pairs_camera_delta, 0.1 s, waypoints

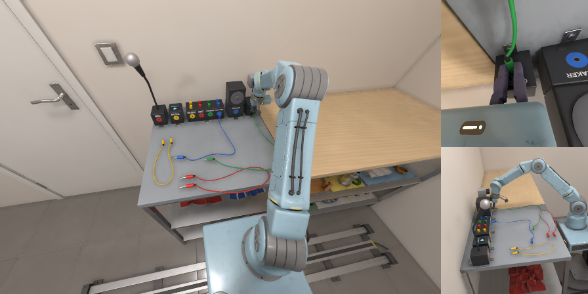R 184 -212 833, -4 43 90, -99 13 -11, 11. Camera 535, 0 -66 -75

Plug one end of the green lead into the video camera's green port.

position x=+0 y=+1 z=-1 rotation rx=+0.0 ry=+0.0 rz=+0.1 grip=+11
